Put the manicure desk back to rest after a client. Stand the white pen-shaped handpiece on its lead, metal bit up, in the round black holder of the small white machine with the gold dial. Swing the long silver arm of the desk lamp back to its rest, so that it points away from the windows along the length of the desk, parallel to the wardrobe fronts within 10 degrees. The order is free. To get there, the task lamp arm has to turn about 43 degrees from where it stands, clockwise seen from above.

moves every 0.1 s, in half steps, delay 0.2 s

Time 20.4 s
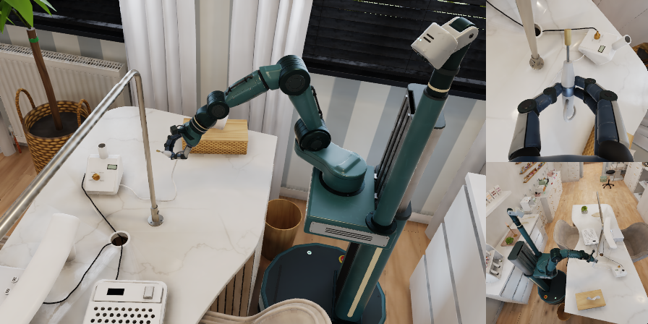C542 R459726504437577490449469580012t500488621i510515623m490514623e547658516

R431486544483522528500
R429488540483522528500
R425492538483522528500
R421496536483522528500
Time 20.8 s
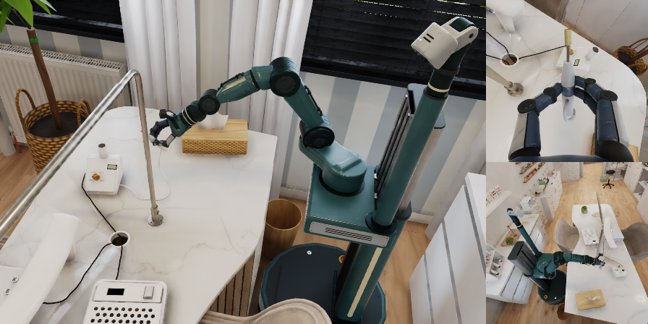C542 R444722515422562493469472591012t500488621i510515623m490514623e541664521

R417498532483522528500
R413500528483522528500
R411502523483522528500
R411504523483522528500
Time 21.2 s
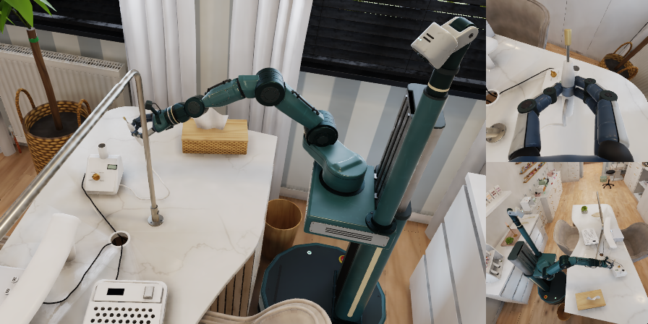C542 R426721523411545500490480597012t500488621i510515623m490514623e531676524

R415504524483520528500
R421504522485518526500
R442502514489514520500
R462500507492510514500
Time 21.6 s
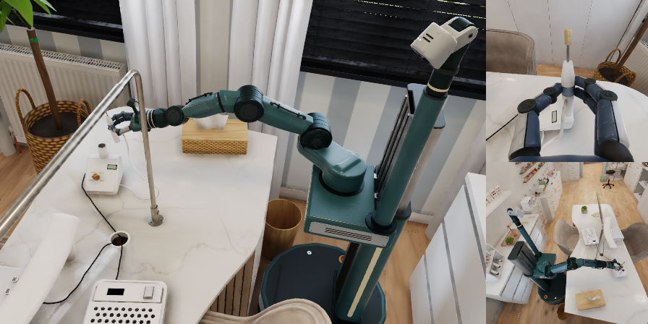C542 R407722529405528510508492599012t500488621i510515623m490514623e517691522

R484498504
R498498500
hold
hold
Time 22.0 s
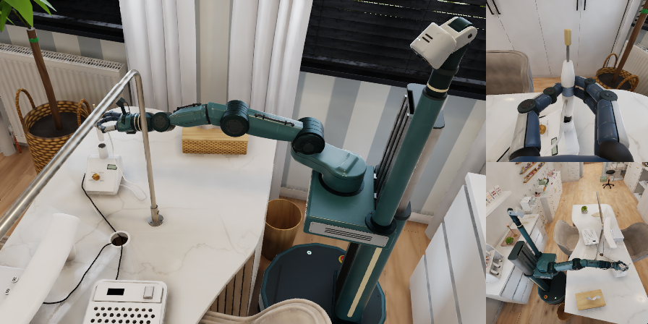C542 R397722532403520516516499599012t500488621i510515623m490514623e509701519

hold
R502498500
hold
hold
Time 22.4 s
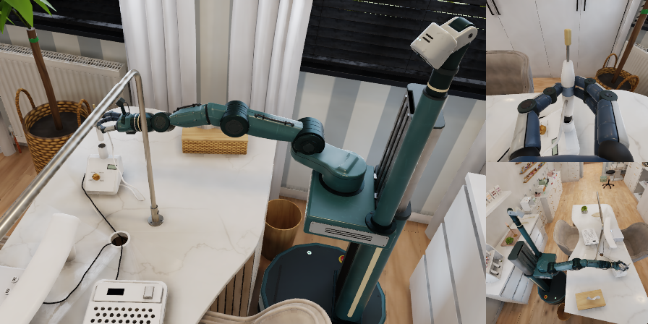C542 R397722532403520516516499599012t500488621i510515623m490514623e509701519

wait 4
R504500500
R504504498500502502500
R504506498502502502500
R504508496504500502500
R504508496
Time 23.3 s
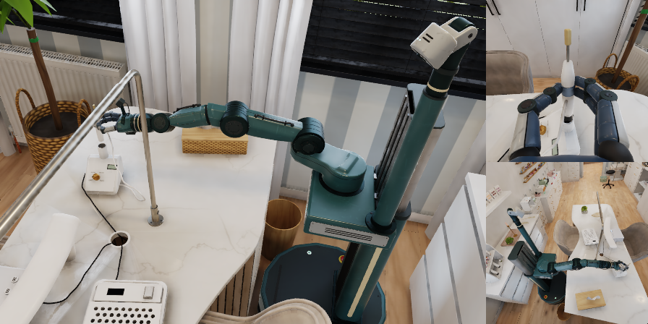C542 R397723532403519516517499599012t500488621i510515623m490514623e509701518

R504508496502500502500
R504508498502500502500
R504508498502500502500
R504508498
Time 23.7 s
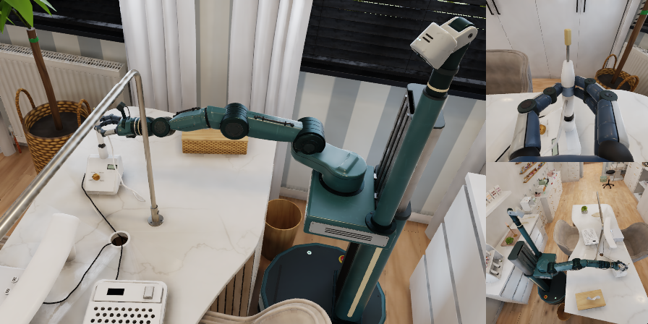C542 R397725530403518517517498599012t500488621i510515623m490514623e509703518

R504508500
R504510502
R502508502
R502508502
